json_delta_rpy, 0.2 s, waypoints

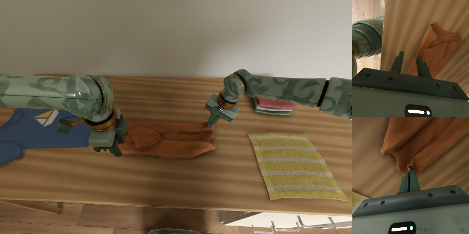R 534 -121 868, 0 24 -97, 44 87 21, 3. L 359 191 952, -1 0 -100, 100 10 -1, 34. Base. Head 3 50. Camera 148 4 1358, 64 3 -77, 5 -100 0

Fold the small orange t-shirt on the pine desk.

{"right": {"position": {"x": -11.5, "y": -1.3, "z": -5.7}, "rotation": {"roll": 3.5, "pitch": -2.0, "yaw": 7.4}, "grip": 0.03}, "left": {"position": {"x": 0.0, "y": 0.0, "z": 0.1}}, "base": {"forward": -0.1, "left": 0.0, "turn_left": 0.0}, "head": {"pan": 0.0, "tilt": 0.1}}
